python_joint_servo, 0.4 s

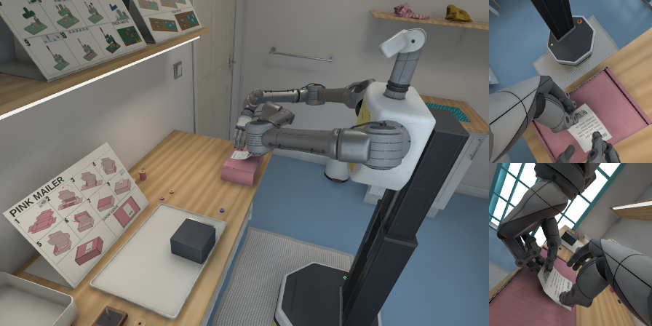R joints 40 59 -41 97 119 -60 -64, 595 -213 126, 0 34 -94, 2 94 34, 55, tips 13 15 134, 25 87 135, 7 87 135, -11 87 131. L joints 80 1 -84 88 69 -84 -76, 539 -202 108, 69 1 -72, 72 0 69, 0, tips 17 -42 134, 25 -54 135, 7 -54 135, -11 -47 60. Torso joints 819. Base. Camera 293 1006 851, 19 -81 -55, -96 -27 7
right.servo_j([0.706, 1.029, -0.721, 1.699, 2.072, -1.042, -1.112])
right.gripper.move(0.055)
right.move_thumb(0.013, 0.015, 0.134)
right.move_index(0.025, 0.087, 0.135)
right.move_middle(0.007, 0.087, 0.135)
right.move_ring(-0.011, 0.087, 0.131)
left.servo_j([1.399, 0.024, -1.459, 1.531, 1.212, -1.457, -1.334])
left.gripper.move(0.000)
left.move_thumb(0.017, -0.042, 0.134)
left.move_index(0.025, -0.054, 0.135)
left.move_middle(0.007, -0.054, 0.135)
left.move_ring(-0.011, -0.047, 0.060)
torso.move(0.819)
base.move(0.000, 0.000, 0.000)

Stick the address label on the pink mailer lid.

right.servo_j([0.707, 0.978, -0.789, 1.748, 1.996, -0.944, -1.058])
left.servo_j([1.393, 0.020, -1.465, 1.528, 1.207, -1.453, -1.333])
left.move_thumb(0.015, -0.053, 0.130)
left.move_index(0.024, -0.050, 0.133)
left.move_middle(0.006, -0.049, 0.132)
left.move_ring(-0.012, -0.046, 0.060)
